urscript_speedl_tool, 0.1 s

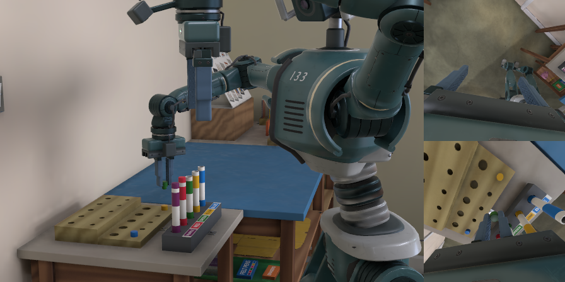R -134 445 1706, 0 100 0, 87 1 50, 18. L -19 127 914, 0 100 0, -12 0 99, 110. Base. Camera 563, 0 19 98, 100 1 0

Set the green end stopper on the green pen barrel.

speedl(in_tool([-0.153, 0.046, -0.156, 0.00, 0.00, 0.00]), a=5) # right
rq_move(255) # right
speedl(in_tool([0.000, 0.000, 0.000, 0.00, 0.00, 0.00]), a=5) # left
rq_move(0) # left
set_base([0.000, 0.000, 0.00])
